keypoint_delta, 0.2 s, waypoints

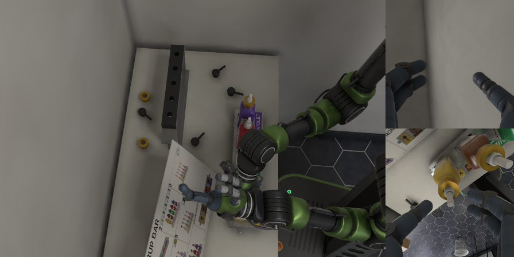R 139 1297 371, 14 99 -4, 63 -5 77, 46, tips 0 -32 146, 12 31 146, -12 31 146. L 7 857 264, -47 -88 1, -88 47 2, 63, tips 0 41 146, 12 -40 147, -12 -40 146. Base. Camera 1548, -1 91 41, 100 1 0

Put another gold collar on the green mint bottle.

R481448521483499499488504506t500500500i500500500m500500500 L500500500500500500500500500t500500500i500500500m500500500 B500500500
